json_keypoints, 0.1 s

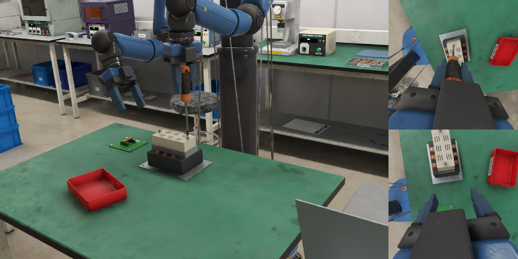R 516 -235 166, 32 45 -83, 92 -37 15, 76. L 593 -36 252, -2 -2 -100, 70 -72 0, 31. Base. Camera 1668 281 560, -90 -25 -36, -25 97 -5
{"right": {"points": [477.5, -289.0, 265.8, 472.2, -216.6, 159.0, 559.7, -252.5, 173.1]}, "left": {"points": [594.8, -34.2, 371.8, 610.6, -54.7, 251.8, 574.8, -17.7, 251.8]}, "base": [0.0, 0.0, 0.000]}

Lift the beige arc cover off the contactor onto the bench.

{"right": {"points": [477.5, -289.1, 265.8, 472.2, -216.5, 159.1, 559.7, -252.5, 173.1]}, "left": {"points": [596.1, -34.7, 371.4, 596.3, -45.2, 251.4, 590.5, -25.7, 251.4]}, "base": [0.1, 0.0, 0.000]}
